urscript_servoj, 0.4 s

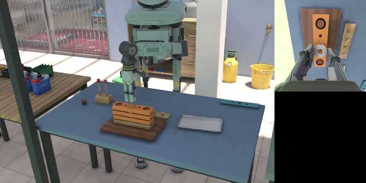R joints -42 111 81 81 -110 -102 59, 776 -20 183, 0 0 -100, -98 21 0, 40. Torso joints 590. Base. Camera 2087 331 826, -88 -22 -42, -21 98 -6
servoj([-0.7257, 1.9419, 1.4130, 1.4128, -1.9209, -1.7756, 1.0270])
rq_move(170)
set_torso([0.590])
set_base([0.000, 0.000, 0.0000])

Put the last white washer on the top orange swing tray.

servoj([-0.7367, 1.9167, 1.4204, 1.4474, -1.9023, -1.7556, 1.0120])
rq_move(178)
set_base([0.000, 0.000, -0.0002])
